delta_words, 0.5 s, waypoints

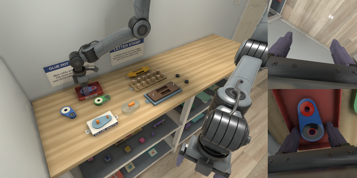R -297 612 690, 0 100 0, 48 0 -88, 67. L 183 482 184, 0 100 0, 86 0 -50, 94. Base. Camera 635, -1 66 75, 100 1 0

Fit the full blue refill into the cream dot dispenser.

R left 12 up 55 near 26 cw 13 open 13 B500500500
